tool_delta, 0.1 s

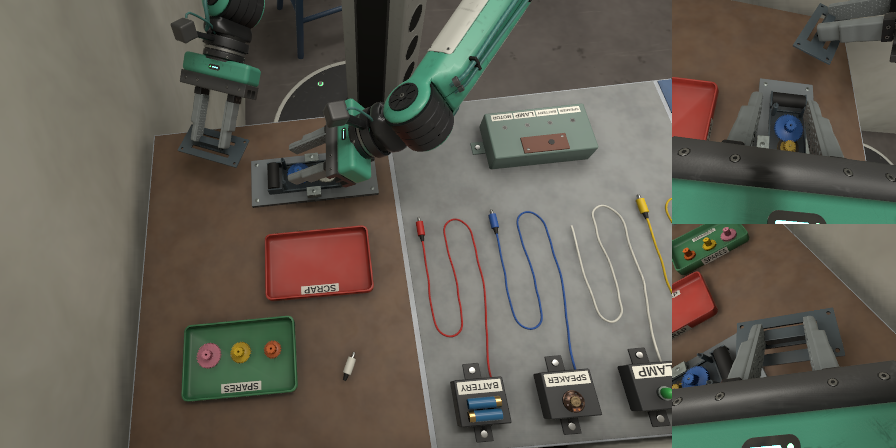R -242 595 395, -27 56 -79, -94 1 33, 39. L -98 595 343, -83 56 2, 0 -4 100, 42. Base. Camera 691, -6 93 37, 100 7 0

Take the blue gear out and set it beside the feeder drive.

R502523504494500504490 L489521507505498503500 B500500500
